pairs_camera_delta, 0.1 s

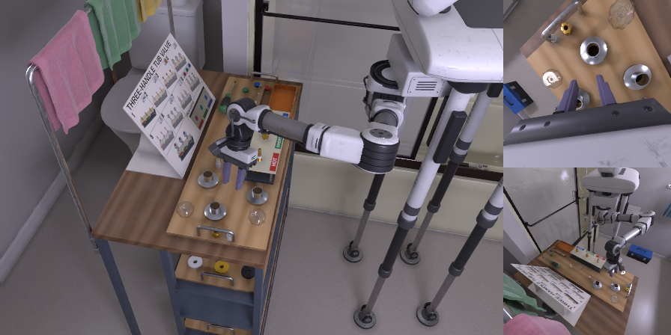R -55 42 1334, -13 85 51, -83 -38 42, 34. Camera 1096, 2 -69 -72

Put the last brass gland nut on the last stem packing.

position x=-16 y=+34 z=-19 rotation rx=-4.1 ry=-8.7 rz=-3.6
